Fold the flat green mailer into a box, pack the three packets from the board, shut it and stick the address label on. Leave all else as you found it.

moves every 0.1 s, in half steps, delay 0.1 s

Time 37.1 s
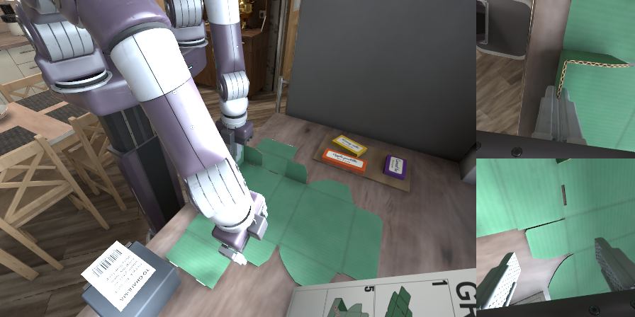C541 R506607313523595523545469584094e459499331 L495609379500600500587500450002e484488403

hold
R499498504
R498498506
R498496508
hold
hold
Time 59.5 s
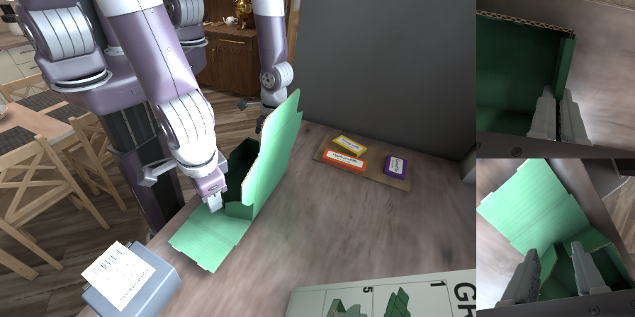C541 R483595328504598519449485585040e453479342 L521608387498600497552504585008e503487409

R494500486511536499500 L527498548498500501500
R495502488513536500494 L527498548498498501500
R494506492513534500500 L527500548498498501500
R494508494513534500494 L527500548498500501500
R497510497513536500500 L527498548498500501500
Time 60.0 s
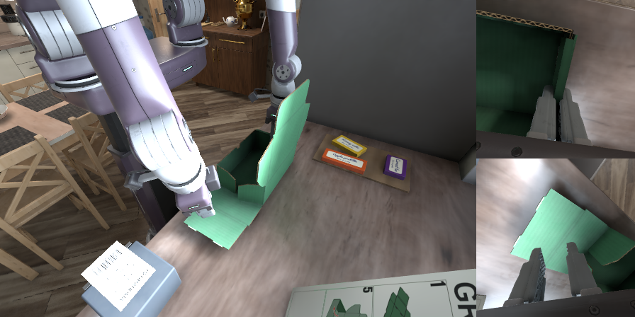C541 R482595325511596527475476594029e449481336 L528608398496600495552507585008e510486418

R499512498511536499494 L526498546498500501500
R500516500511534499500 L522502538498500501500
R501518502511534499494 L516506530498500501500
R503520505513536500500 L509506519498500501500
R502522507513536498497 L504506514
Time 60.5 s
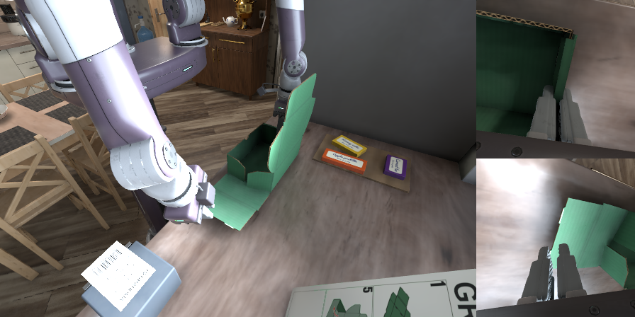C541 R482600324521592533508465593011e447486332 L535609408495600492552509585008e516487426

R502522507513536498500 L501504509
R502524507511536499494
R505524506511534499500
R505520506511532499500
R503512505507522498500
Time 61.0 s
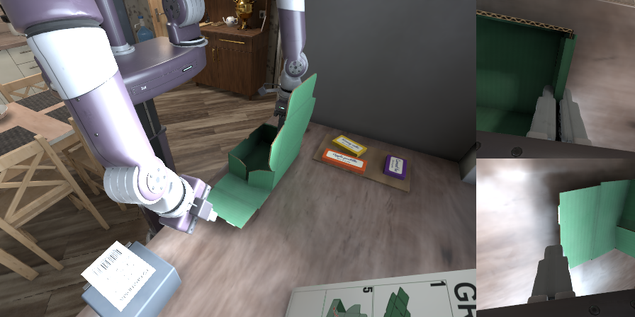C541 R484606325533588534536455582000e446492328 L536609409495600492552510585008e517488427

hold
hold
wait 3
R498498499
hold
hold
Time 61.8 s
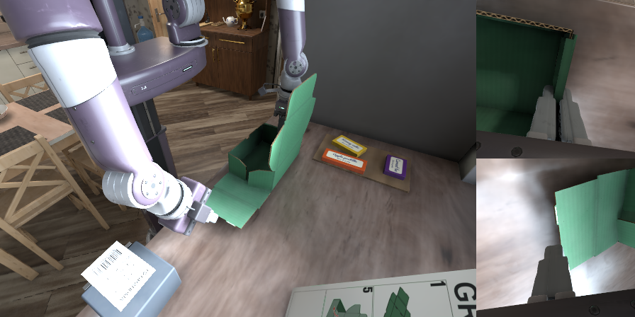C541 R484607325536587534541453578000e446493328 L536609409495600492552510585008e517488427

hold
R520500537501500502500
R541500571503500505500
R550498589 L499500502498500501500
R550496589501500502500
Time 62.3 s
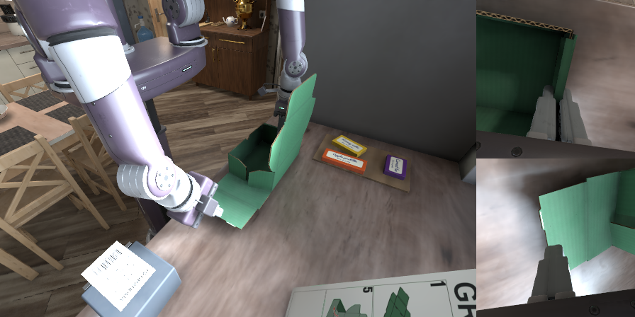C541 R487608330535587534541453578000e450493332 L536609409495600492552509585008e517488427

R548498588503500503500
R548498582503502503500
R540498569
R532498554502500501500
R526498546
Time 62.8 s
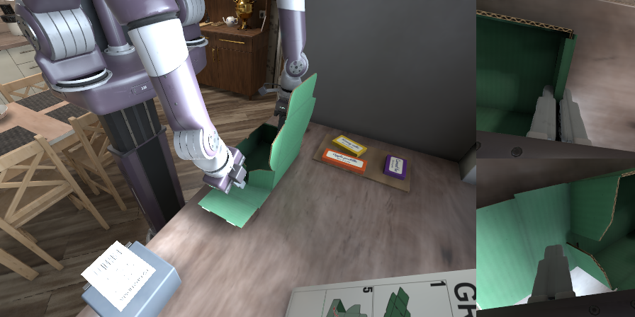C541 R500608351532588535544453577000e460492346 L536609409494599491552510585008e517488427

R525498543502500501500
R525498543502500501500
R519498533
R490496486501500498500
R457492437499500496500
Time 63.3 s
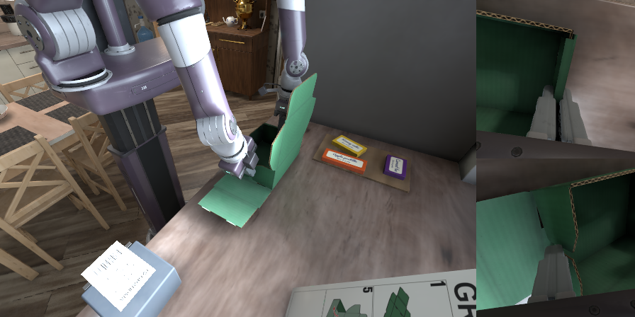C541 R507608363530588536544453577000e465493353 L536609409494599491552511585008e517488428

R439492410497500495500
R437496405497500495500
R437498405497500495500e458498431 Le501502502
R437500405
R436500407496500499500
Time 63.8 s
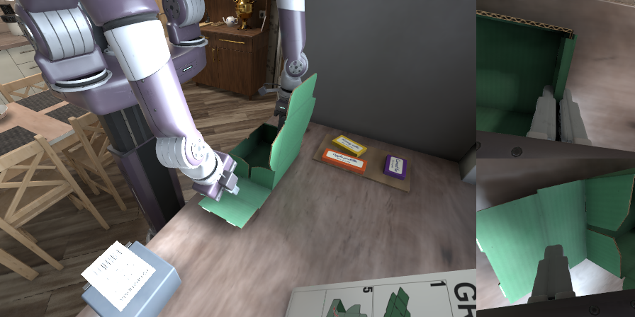C541 R494607343535587535542452577000e454492339 L536609409495599492552510585008e517488427

R441500413496500499500
R461500444
hold
hold
hold
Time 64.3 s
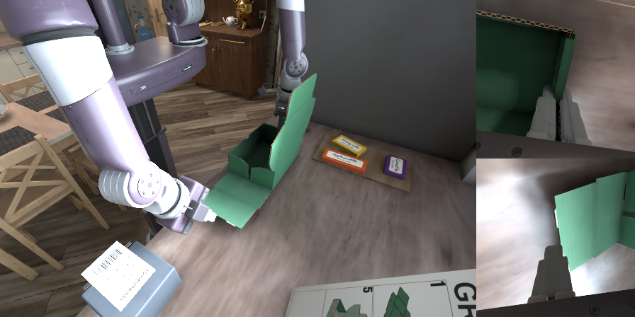C541 R483607326536587534541453578000e445493328 L536609409495600492552510585008e517488427

R497530497
R494562494
R496570501
R503556509
R511532524
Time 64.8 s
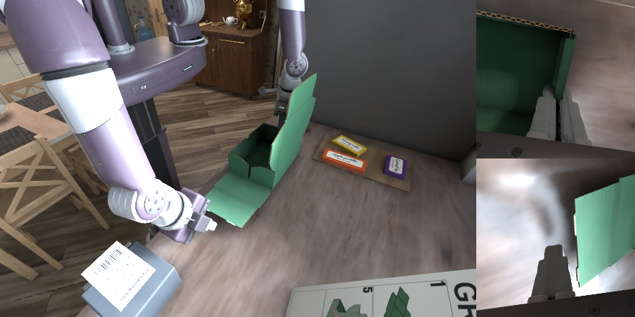C541 R483617325535587534541453578000e447501325 L536609409495599492552510585008e517488427

R519506535501500498500 L498502501502500501500
R519472535504500499500 L494502498512500493500
R517448532510498501500 L492502493523500486500
R519436535513498500500 L493500489518500489500
R525438543514498494500
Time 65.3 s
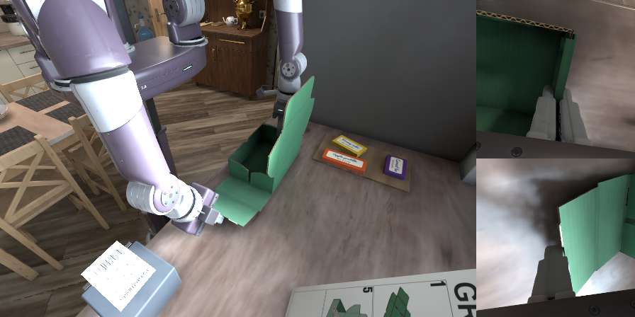C541 R486617331535587536541452577000e450501329 L536609409499600498552502586008e514487423

R530446553515498492500 L498502499
R531452555513498491530
R529466551513498491500
R526482546515498492540
R524498539512498493530
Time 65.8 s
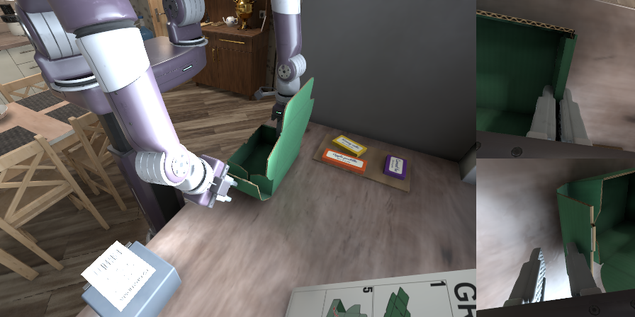C541 R494603343539580546537441571030e452492335 L535609408501600502552498586008e514487421

R526504539510498495511
R527504548
R530502553501500498496
R529500551499500502500
R526500546498500506493
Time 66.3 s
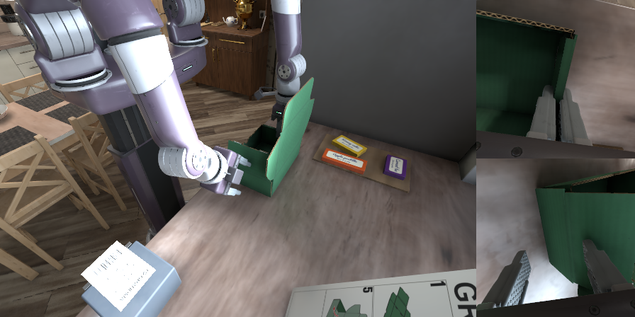C541 R501603354541575552534435567062e457495340 L535609408501600502552498585008e513487421

R521498542493502510500
R519500539487502517493
R513506527477502520500
R505512512471502520494
R499516502469502520500
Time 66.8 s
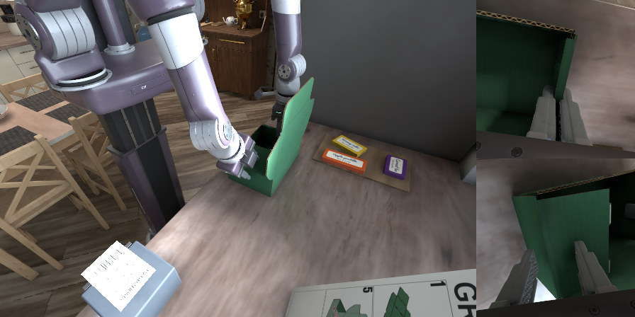C541 R507604364532584544542446573047e464492351 L535609408501600502552498585008e514487422

R496518499467502519494
R495518496466502521500
R494516494467502519497
R494510494473500519500
R494508494480500517500
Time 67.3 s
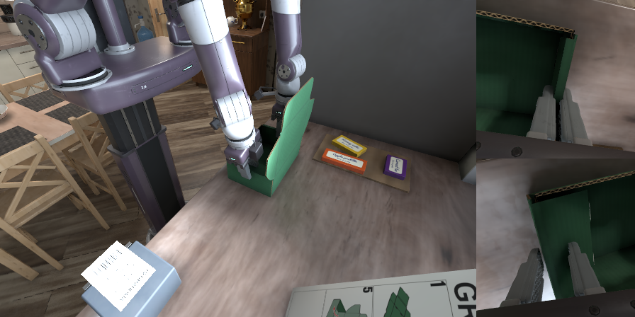C541 R507608364518596520550473582033e471488361 L535609408501600502552498585008e513487421

R494506494485500516500
R494506492485500516495
R492506493477500520500
R492504493471500520471
R494504494471502518500
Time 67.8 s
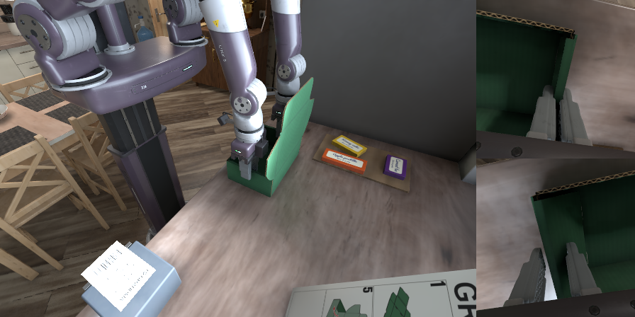C541 R506609363501600502553498585028e477488367 L535609408501600502552498585008e513487421

R496502493475502513500
hold
hold
R493504496504502499500
R494504498517502493500
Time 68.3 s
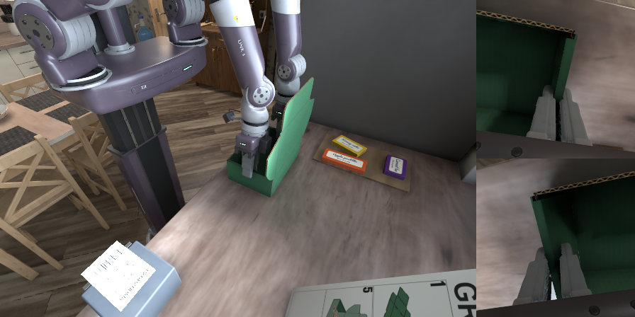C541 R506609362494599488552513584016e478489373 L535609408501600502552498585008e513488421

R494504498522502488500
R494506498522502490500
R495506496512502495500
hold
hold
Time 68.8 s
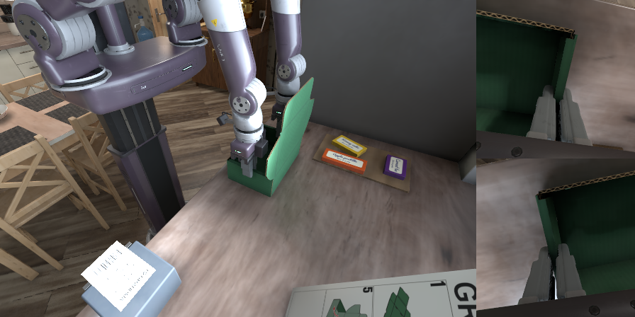C541 R506608362504600505552494585009e476487365 L535609408501600502552498585008e514488421

hold
R496506499500502500510
R496506499500502500508
R496504499
hold
